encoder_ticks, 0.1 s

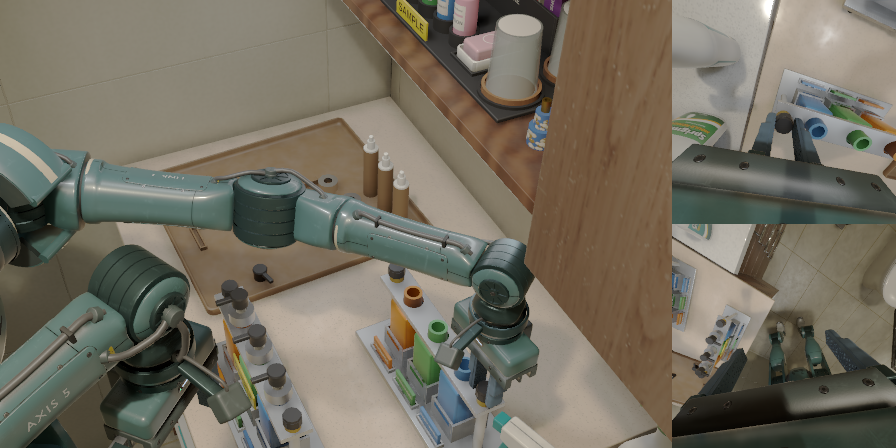R joints 119 15 -92 87 118 -97 74, 416 -10 353, 0 0 -100, 0 -100 0, 110. L joints 83 24 -69 32 71 -94 -122, 639 323 146, 0 0 -100, -79 61 0, 24. Torso joints 464. Base. Camera 750 -380 1063, -30 67 -67, 92 39 -2
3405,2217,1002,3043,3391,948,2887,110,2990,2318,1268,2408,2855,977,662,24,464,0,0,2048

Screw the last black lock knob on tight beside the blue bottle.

3404,2216,1002,3042,3391,948,2887,110,2991,2320,1265,2411,2856,979,362,16,464,0,0,2048
